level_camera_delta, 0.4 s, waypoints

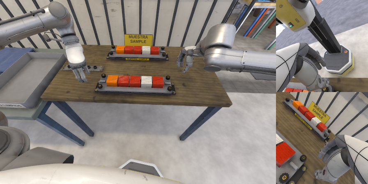R 236 388 471, 0 100 0, -15 0 99, 32, tips 15 26 134, 26 75 135, 7 75 136, -11 44 71. L -273 388 402, 0 100 0, -44 0 90, 32, tips 15 -27 134, 25 -75 136, 7 -75 135, -11 -44 71. Base. Head 11 52. Camera 1398, 0 79 62, 100 0 0

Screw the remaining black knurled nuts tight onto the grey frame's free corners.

done
